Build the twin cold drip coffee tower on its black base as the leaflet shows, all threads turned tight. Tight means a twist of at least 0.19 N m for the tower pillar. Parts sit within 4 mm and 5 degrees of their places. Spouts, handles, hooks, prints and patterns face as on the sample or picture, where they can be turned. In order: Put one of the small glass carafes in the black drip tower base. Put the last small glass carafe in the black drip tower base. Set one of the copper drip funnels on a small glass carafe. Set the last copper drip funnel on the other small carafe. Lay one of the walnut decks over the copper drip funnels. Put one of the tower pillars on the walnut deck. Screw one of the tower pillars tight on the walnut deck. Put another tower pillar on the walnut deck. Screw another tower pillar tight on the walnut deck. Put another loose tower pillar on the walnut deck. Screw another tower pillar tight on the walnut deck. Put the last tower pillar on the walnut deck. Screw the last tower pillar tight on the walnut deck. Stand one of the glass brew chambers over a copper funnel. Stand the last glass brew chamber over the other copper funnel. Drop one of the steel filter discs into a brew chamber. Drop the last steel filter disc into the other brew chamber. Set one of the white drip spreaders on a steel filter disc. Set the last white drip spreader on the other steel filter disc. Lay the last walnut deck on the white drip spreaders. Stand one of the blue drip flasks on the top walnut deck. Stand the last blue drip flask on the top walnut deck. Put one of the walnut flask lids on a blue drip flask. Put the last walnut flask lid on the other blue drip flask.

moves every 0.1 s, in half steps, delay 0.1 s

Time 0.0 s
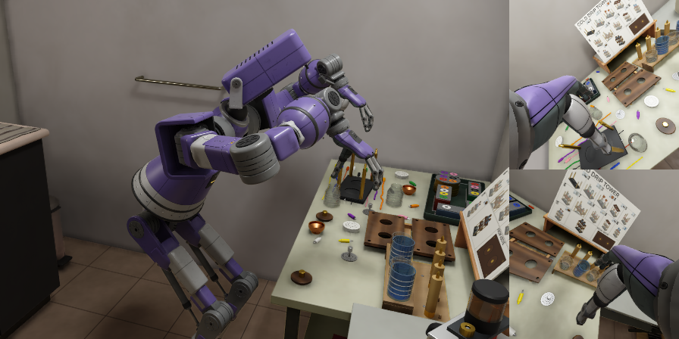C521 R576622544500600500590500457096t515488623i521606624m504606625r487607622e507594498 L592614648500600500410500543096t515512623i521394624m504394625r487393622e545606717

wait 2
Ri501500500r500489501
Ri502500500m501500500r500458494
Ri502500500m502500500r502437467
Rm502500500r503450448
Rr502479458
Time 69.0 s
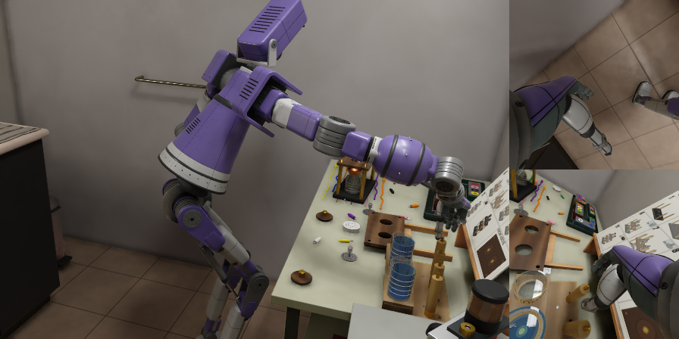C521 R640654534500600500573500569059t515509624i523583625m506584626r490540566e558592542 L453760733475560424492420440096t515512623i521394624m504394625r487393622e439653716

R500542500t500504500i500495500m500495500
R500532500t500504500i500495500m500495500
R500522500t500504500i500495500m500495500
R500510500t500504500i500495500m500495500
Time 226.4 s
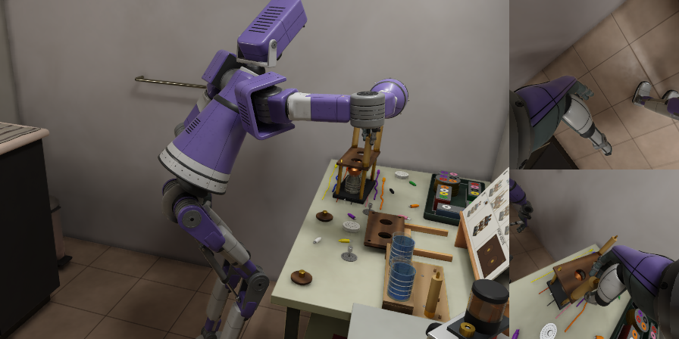C521 R612628655500600500480500598033t515523624i524570625m507571625r490540566e584579566 L453760733475560424492420440096t515512623i521394624m504394625r487393622e439653716

R499500502500392500500
R499500502500390500500e539502591
R500500500500392500500
R500500500499390498500e526484597
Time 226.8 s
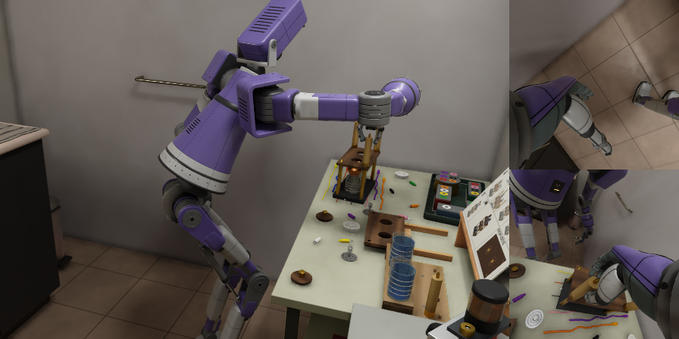C521 R612627655500600501418499557033t515523624i524570625m507571625r490540566e592582582 L453760733475560424492420440096t515512623i521394624m504394625r487393622e439653716

R500504500498390499500
R500500500498396499500e513488586
R500500500498414499500e505480565
R502498499497440497500e499468544
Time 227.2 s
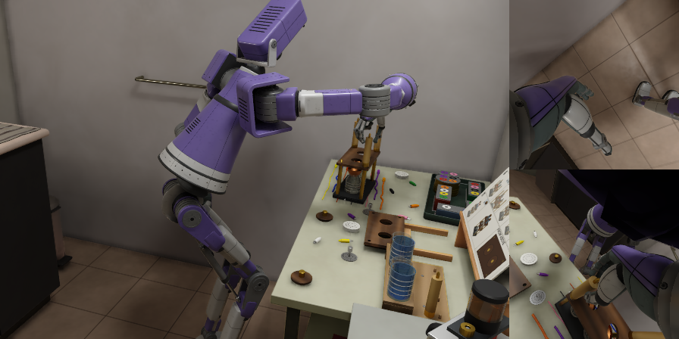C521 R612628655499600501400499493033t515523624i524570625m507571625r490540566e597580601 L453760733475560424492420440096t515512623i521394624m504394625r487393622e439653716

R501500498498468499500
hold
hold
hold
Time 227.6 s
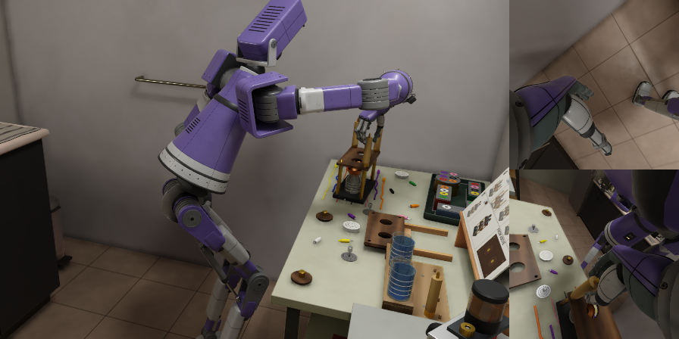C521 R612628655499600500406499465033t515523624i524570625m507571625r490540566e597577606 L453760733475560424492420440096t515512623i521394624m504394625r487393622e439652716

Rt500503500i500497500m500497500
Rt500505500i500495500m500495500e499490498
Ri500495500
R499500498t500504500i500495500m500495500
Rt500504500i500495500m500495500
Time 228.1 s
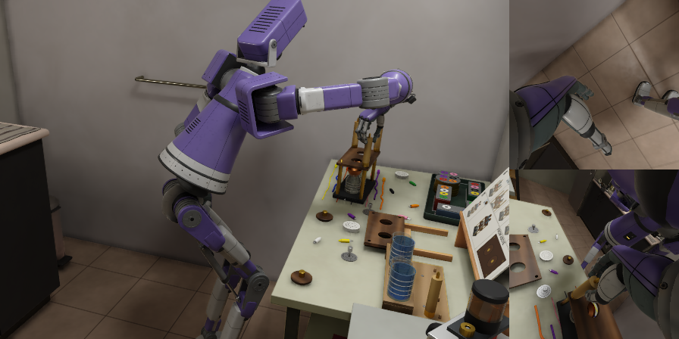C521 R612628655500600500406499466024t515527624i524566625m507567625r490540566e597575607 L453760733475559424492420440096t515512623i521394624m504394625r487393622e439653716

Rt500504500i500494500m500495500
Rt500501500i499499500m499500500
Rt501507498i499496498m499497498r500500499
Rt502514496i498493497m499494497r500500497
Rt502517495i498491497m500492497
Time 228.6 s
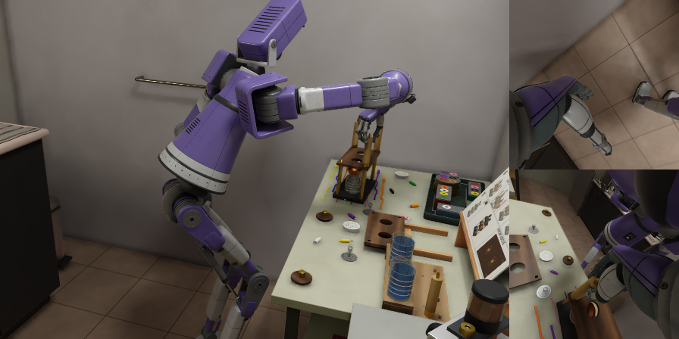C521 R612628654500600500406499466019t515530624i524563625m506563625r490540565e597575606 L453760733475560424492420440096t515512623i521394624m504394625r487393622e439653716

R500498500500504500500r500500497e498494499
R500498500500524500500i499490497r500500497e497490490
R500500500501548498500
R500500500501576498500r500500497
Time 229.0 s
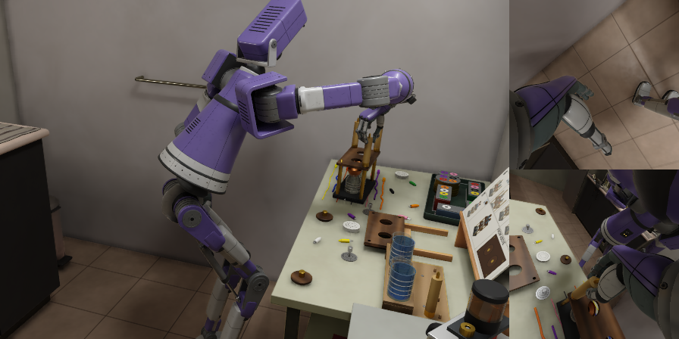C521 R612628655500600499404499471018t515530624i524563625m506563625r490540562e596574606 L453760733475560424492420440096t515512623i521394624m504394625r487393622e439652716

R500500500500598500500
R500500500501606502500t502516495r500501497e483504413
R500500500500610500500
R500500500502610499500e465492400
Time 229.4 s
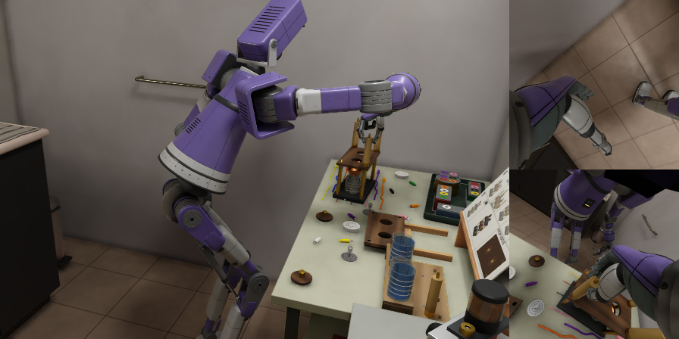C521 R612628655500600499410500543017t514530624i525562625m506562625r490541558e595575592 L453760733475560424492420440096t515512623i521394624m504394625r487393622e439653716

R500500500502610499500r500501499
R500500500502608499500e456488414
R500500500501608502500
R501500502502600501500t503516495r500501499
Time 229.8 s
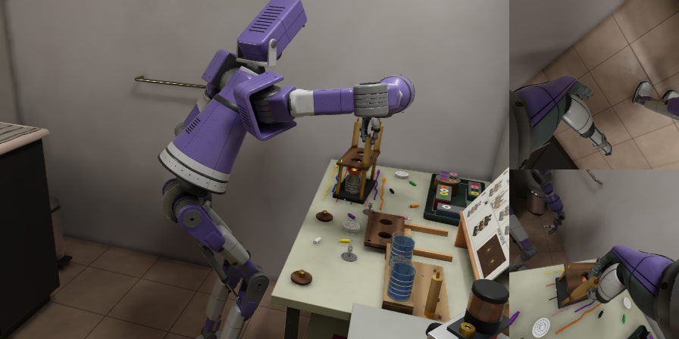C521 R612628654501600499466501594017t514530624i525562625m506562625r490542557e587574573 L453760733475560424492420440096t515512623i521394624m504394625r487393622e439652716

R501500502502596499500e464474458
R501498502502590499500e474482474
R501500502501584502500e487502481
R501500502501582502500e500520492
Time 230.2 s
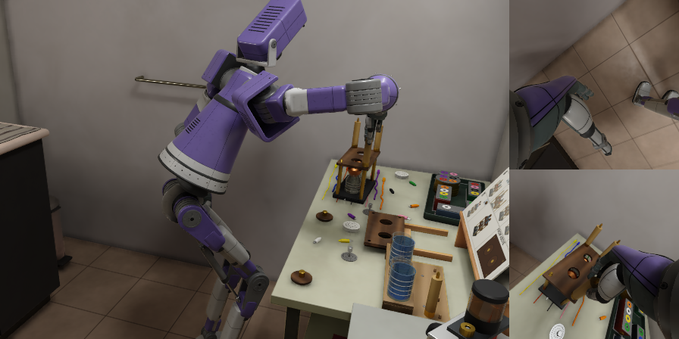C521 R612628654500600500531500595017t513530624i525562625m506562625r490543556e579570563 L453760733475560424492420440096t515512623i521394624m504394625r487393622e439652716

R501500502500588500500e512524505
R501500502499594498500t505517495i498492498
R502500501500600500500
R502500501500606500500
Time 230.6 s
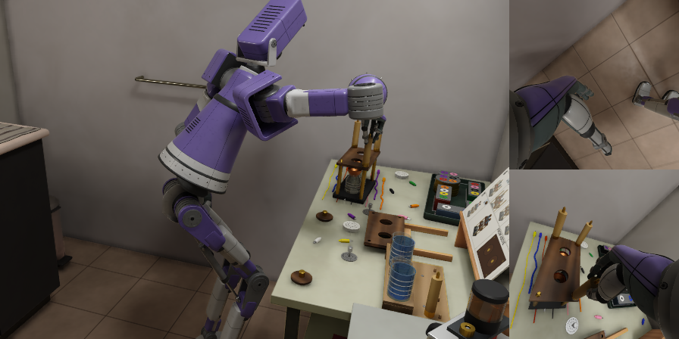C521 R612628654500600500581500558017t513530624i524562625m506562625r490543556e581573564 L453760733475560424492420440096t515512623i521394624m504394625r487393622e440652716

R501500502498608501500e541464592
R501500502498612501500
R501500502498610501500e532462610
R502500501498610501500
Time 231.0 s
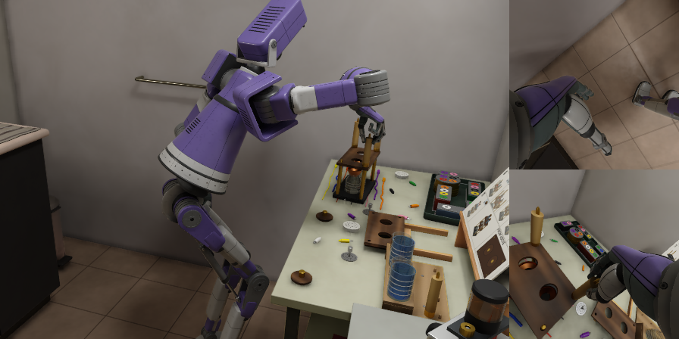C521 R612628654500600501599501486017t514530624i524562626m506562625r490543556e589567580 L453760733475560424492420440096t515512623i521394624m504394625r487393622e439653716

R501500502496596499500e517478595
R501500502496574501500e507480573
R501500502498544501500e498476546
R501500502498520501500
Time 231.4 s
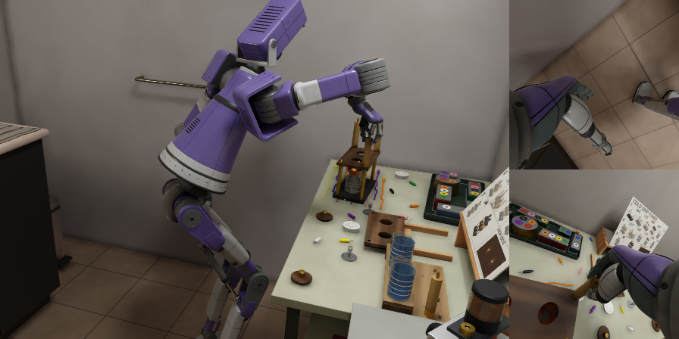C521 R612628654500600501573500432017t513530624i524562626m506562625r490543556e592562598 L453760733475560424492420440096t515512623i521394624m504394625r487393622e439652716

hold
hold
R501500502499496502500t504511497i499494498m500496498
R501500502499490502500t501503500i500499500m500499500
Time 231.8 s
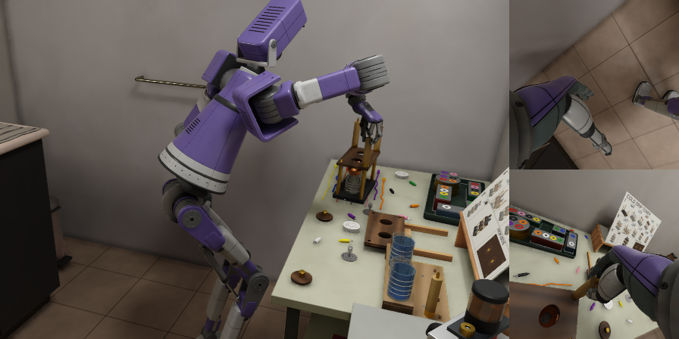C521 R612628654501600500570500429017t513530624i524562626m506562625r490543556e592560601 L453760733475560424492420440096t515512623i521394624m504394625r487393622e439653716

R502500499501474502500t500499500i500501500m500501500
R502500499500454500500t500499500i500501500m500501500
R500500500500426500500t500499500i500502500m500502500
R500500500498404501500t500498500i500503500m500503500e481510416
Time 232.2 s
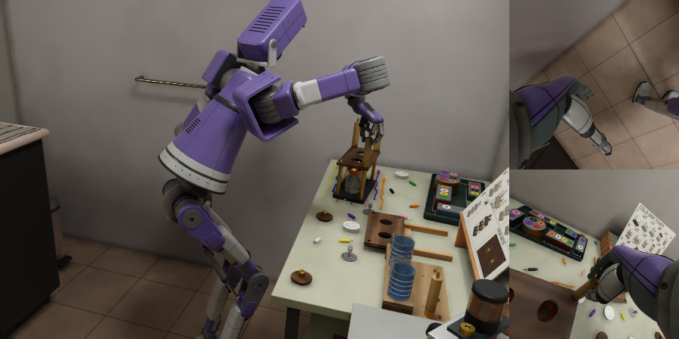C521 R612628655501600500585500448021t514527625i524563626m506564625r490543556e591560596 L453760733475559424492420440096t515512623i521394624m504394625r487393622e439653716

R499500498498394501500t500494500i500508500m500507500r500499502
R499500498500392500500m500505500r500498506e468530395
R500500500501390502500t501497500i499504500r500498508
R500500500501392502500t501500500r500498506e462536411
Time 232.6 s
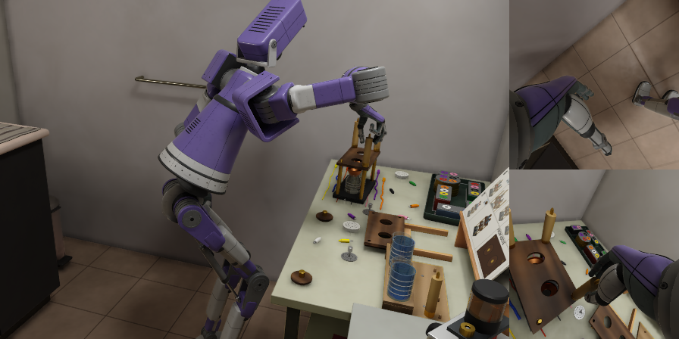C521 R612628655500600500598500520033t514522625i524570626m506570625r490541560e586564577 L453760733475560424492420440096t515512623i521394624m504394625r487393622e439653716

R500500500500398500500r500499504
R502498499502404499500
R502500499502412501500r500500502
R504500499502414501500
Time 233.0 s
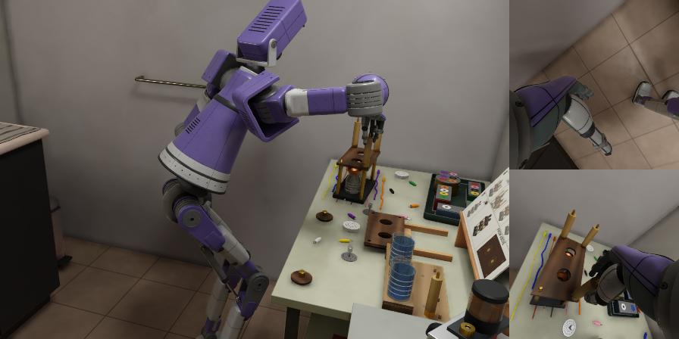C521 R612628655500600499561500580033t515523625i524571626m506570625r490540565e580571563 L453760733475560424492420440096t515512623i521394624m504394625r487393622e439652716

R504500499500414500500e509530502
R502500499500408500500e521536517
R500502500500402500500
R500500500500396500500
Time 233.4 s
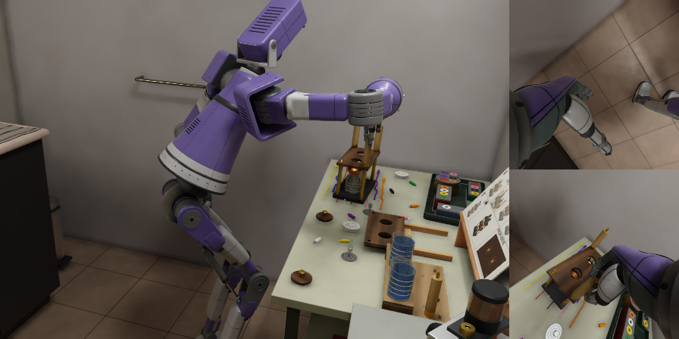C521 R612628654500600500501500600033t515523625i524571626m506570625r490540566e581577563 L453760733475560424492420440096t515512623i521394624m504394625r487393622e439653716

R499502502500394500500
R499500502500392500500
R501500502500392500500e541502590
R500500500500390500500
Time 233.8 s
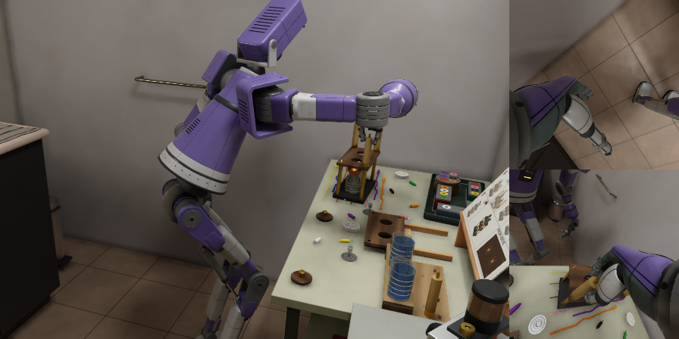C521 R612628655500600500433500574033t515523625i524571626m506570625r490540566e590581576 L453760733475560424492420440096t515512623i521394624m504394625r487393622e439653716

R500500500500392500500e528488596
R500502500498390499500
R500500500497394497500e513484586
R500500500498412499500e506478569
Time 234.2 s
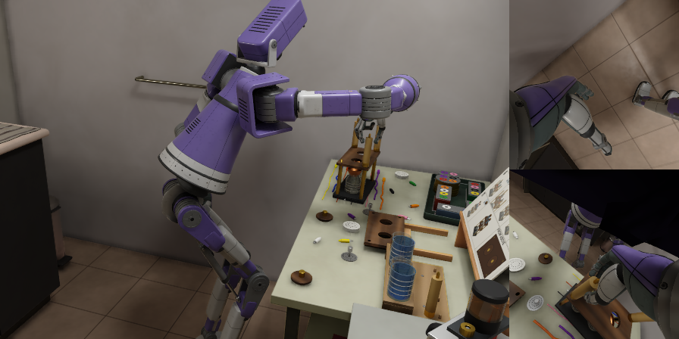C521 R612628655499600501400499506033t515523625i524571626m506570625r490540566e596580595 L453760733475560424492420440096t515512623i521394624m504394625r487393622e439653716

R500500500498432499500e501470551
R502500499498462499500
hold
hold
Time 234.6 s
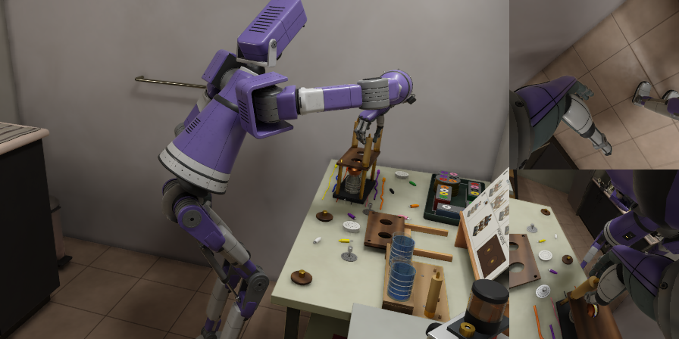C521 R612628655499600500406499466033t515523625i524571626m506570625r490540566e597576606 L453760733475560424492420440096t515512623i521394624m504394625r487393622e439653716

hold
Rt500503500i500496500m500498500
Rt500506500i500494500m500495500
Ri500494500
Rt500505500i500493500m500495500
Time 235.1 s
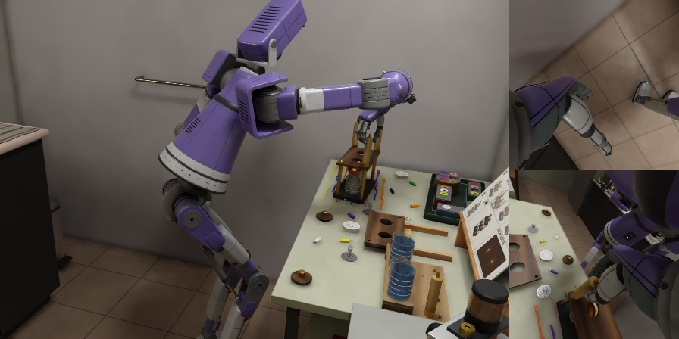C521 R612628655500600500406500466025t515527625i524566626m506567625r490540566e597576606 L453760733475560424492420440096t515512623i521394624m504394625r487393622e439653716

Rt500505500i500493500m500495500
Rt500502500i500499499m500495500
R500500500t501503499i499495498m500499499
Rt501510497i499492498m500497498r500500499
Rt502514496i499490498m500495498r500500497
Rm500495498
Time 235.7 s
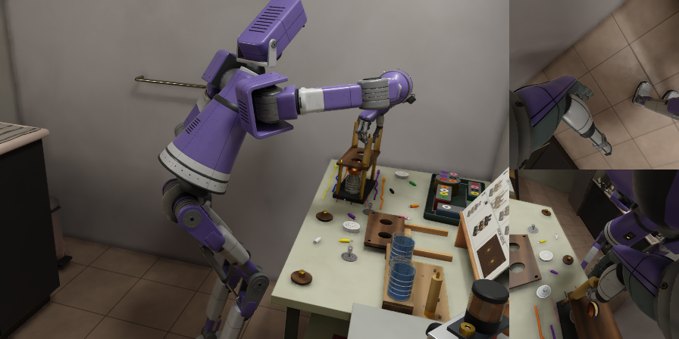C521 R612628655500600500406500466019t515529625i524563626m506563625r490540566e597576606 L453760733475560424492420440096t515512623i521394624m504394625r487393622e439653716

R500500500500502500500r500500497
R500500500500518500500r500500497
R500500500500540500500e500496475
R500500500500570500500r500500497
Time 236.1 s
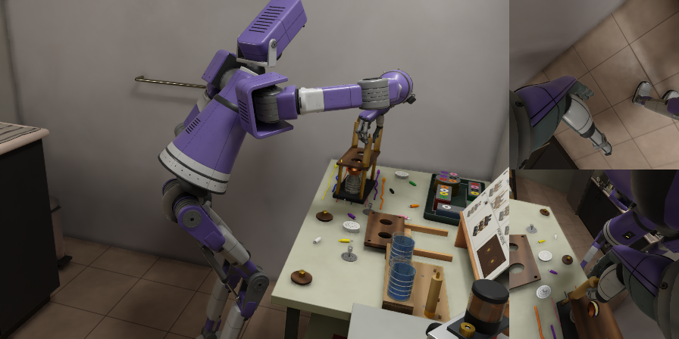C521 R612628655500600500405500470018t515530624i525562626m506562625r490540562e597576605 L453760733475560424492420440096t515512623i521394624m504394625r487393622e439653716

R502500499502594499500
R502500499502608499500r500501497e486502410
R500500500500610500500t502514496
R500500500500610500500t503516496i497490497m500495498r500501498e468492403
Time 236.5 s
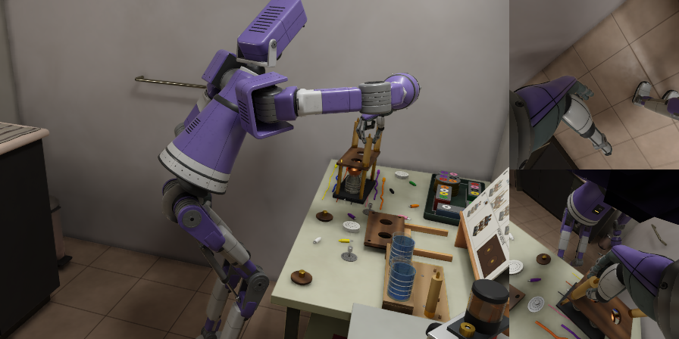C521 R612628655500600500404500530018t514530624i525562626m506562625r490540559e595577593 L453760733475560424492420440096t515512623i521394624m504394625r487393622e439652716

R500500500502608499500t503517495m500494498r500501499
R500500500502610499500t503513496i498491497m500496499r500501499e455488409
R500500500502610499500t502514496r500501499
R500500500500602500500t503516495i498490496m500495498r500501499
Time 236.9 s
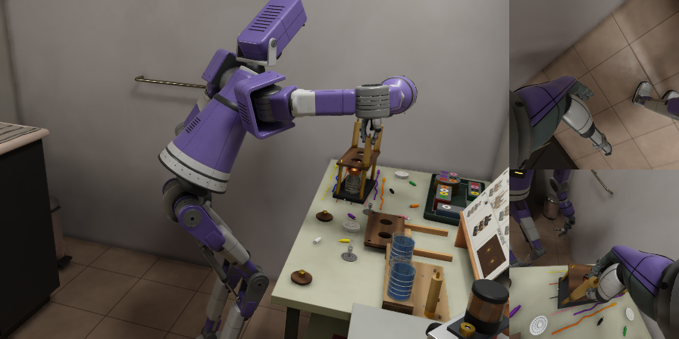C521 R612628654500600499454501589017t515530625i524562626m506562625r490542557e587575573 L453760733475560424492420440096t515512623i521394624m504394625r487393622e440652716

R500500500502598499500t503518495i498489497m500494498r500501499e462480452
R500500500502590501500t504518494
R500500500502586501500e483492482
R501500502500582500500i497489496e495508491
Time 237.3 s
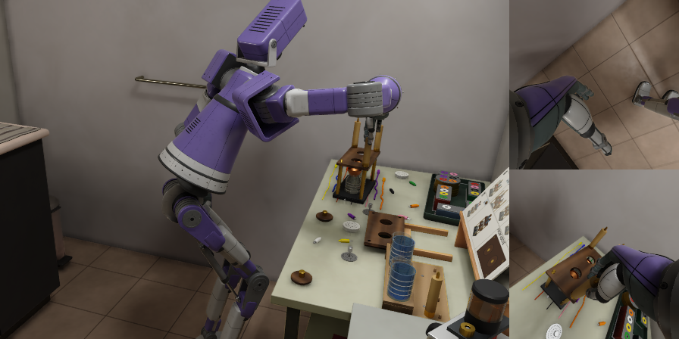C521 R612628654501600500514500599017t514530624i525562626m506562625r490543556e580571563 L453760733475560424492420440096t515512623i521394624m504394625r487393622e439652716

R499502502500586500500e509524504
R501500502500592500500
R501500502500598500500
R501500502498606501500
